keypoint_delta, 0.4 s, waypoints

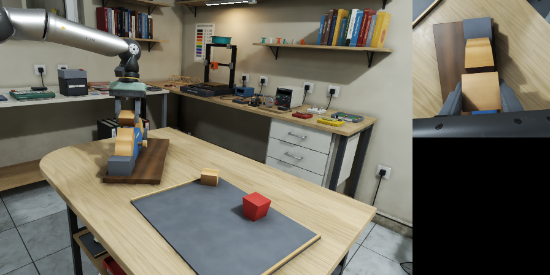R -249 243 880, 1 97 -23, -100 0 -5, 49. Base. Camera 406, 2 32 95, 100 -6 0

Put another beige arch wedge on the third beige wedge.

R500510498491500502511500502 B500500500
